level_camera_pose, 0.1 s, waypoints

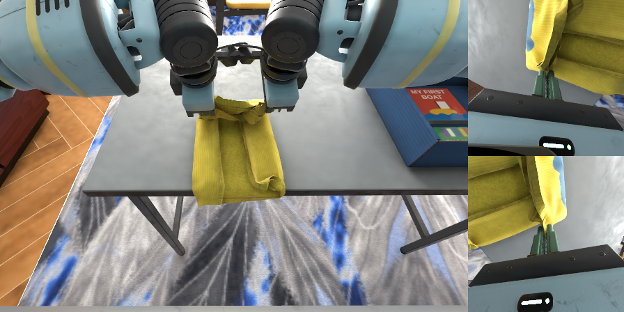R 75 328 368, 0 94 34, -7 -34 94, 5. L -59 330 360, 0 94 34, 6 34 -94, 4. Base. Head 0 54. Camera 414, 0 81 58, 100 0 0
R519582342500594534493466594005 L485582340500594534506534406004 B500500500 E500500

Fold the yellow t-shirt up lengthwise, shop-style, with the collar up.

R519584342501592539493461592003 L485584340500592538507538408002 B499500500 E500499
